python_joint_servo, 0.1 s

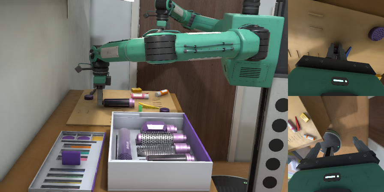R joints 97 57 -76 123 -76 104 -112, 458 -253 242, 0 0 -100, 0 -100 0, 110. L joints 89 36 -100 83 90 -79 57, 672 219 31, 0 1 -100, 17 -99 -1, 15. Torso joints 560. Base. Camera 338 1508 448, 11 -95 -28, -99 -12 5
right.servo_j([1.699, 1.000, -1.330, 2.145, -1.325, 1.820, -1.960])
right.gripper.move(0.110)
left.servo_j([1.555, 0.628, -1.751, 1.448, 1.569, -1.385, 0.991])
left.gripper.move(0.015)
torso.move(0.560)
base.move(0.000, 0.000, 0.000)

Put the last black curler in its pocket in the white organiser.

left.servo_j([1.562, 0.630, -1.746, 1.453, 1.572, -1.394, 0.994])
left.gripper.move(0.009)
